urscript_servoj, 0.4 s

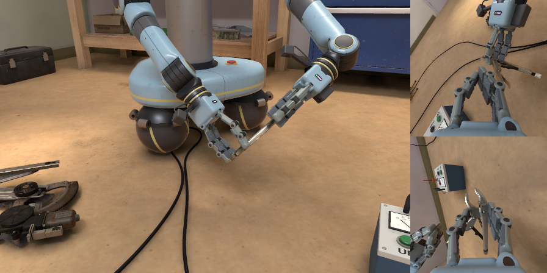R joints 13 -1 74 44 -21 -153, 513 -169 165, 70 27 -66, -58 -33 -74, 38. L joints 52 -13 31 53 -64 28, 557 -99 245, -1 -85 -53, -76 35 -55, 0. Torso joints 41. Camera 1051 -584 502, -78 47 -41, 53 85 -2
servoj([0.2293, -0.0235, 1.2859, 0.7725, -0.3747, -2.6774]) # right
rq_move(161) # right
servoj([0.9143, -0.2332, 0.5338, 0.9177, -1.1231, 0.4967]) # left
rq_move(255) # left
set_torso([0.041])

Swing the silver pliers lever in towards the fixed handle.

servoj([0.2301, -0.0210, 1.2810, 0.8034, -0.3745, -2.7039]) # right
rq_move(253) # right
servoj([0.9071, -0.2304, 0.5372, 0.9189, -1.1215, 0.4924]) # left
rq_move(254) # left
